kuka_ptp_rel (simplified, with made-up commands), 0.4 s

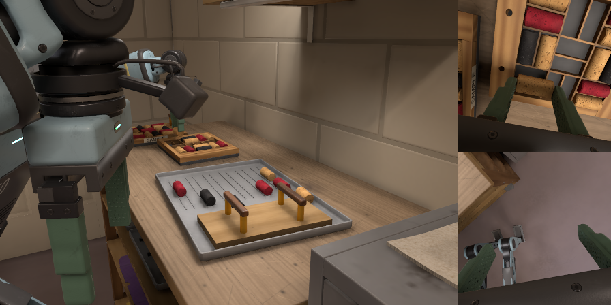R joints 146 73 -82 119 -70 111 -130, 402 -364 192, 0 0 -100, 0 -100 0, 110. L joints 141 98 -94 108 -88 102 -145, 369 562 80, 0 0 -100, 42 -91 0, 48. Torso joints 276. Base. Camera 510 -666 369, 2 95 -30, 100 -3 -2

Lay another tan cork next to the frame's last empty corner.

R: PTP_REL {A1 -0.04, A2 0.03, A3 0.03, A4 0.06, A5 0.00, A6 -0.01, A7 0.03}
L: PTP_REL {A1 -0.47, A2 0.82, A3 0.05, A4 -0.10, A5 -0.30, A6 -0.38, A7 -0.96}
L: GRIP(44.3)
